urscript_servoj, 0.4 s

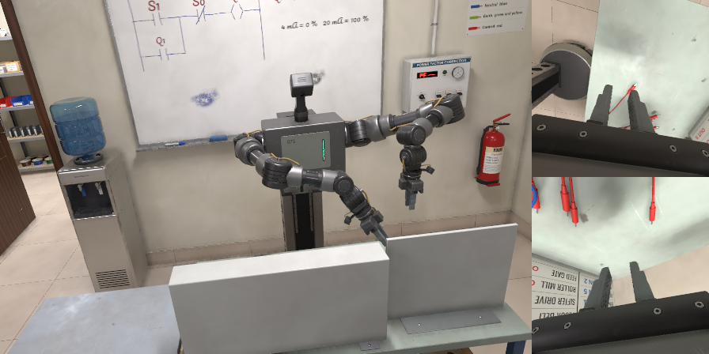R joints 92 -11 -104 81 -43 -13 115, 518 220 140, 25 54 -81, -91 42 0, 28. L joints 126 55 -123 131 -75 13 72, 400 360 211, 0 0 -100, 100 0 0, 24. Torso joints 737. Base. Camera 1724 -261 960, -92 4 -39, 8 99 -9
servoj([1.6058, -0.1869, -1.8201, 1.4201, -0.7547, -0.2182, 2.0063]) # right
rq_move(189) # right
servoj([2.1920, 0.9587, -2.1499, 2.2913, -1.3061, 0.2251, 1.2614]) # left
rq_move(198) # left
set_torso([0.737])
set_base([0.000, 0.000, 0.0000])

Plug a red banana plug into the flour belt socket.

servoj([1.4533, -0.3038, -1.9128, 1.3689, -0.6464, -0.3104, 1.9246]) # right
servoj([2.1910, 0.9568, -2.1498, 2.2898, -1.3054, 0.2253, 1.2615]) # left
set_base([0.000, 0.000, 0.0001])
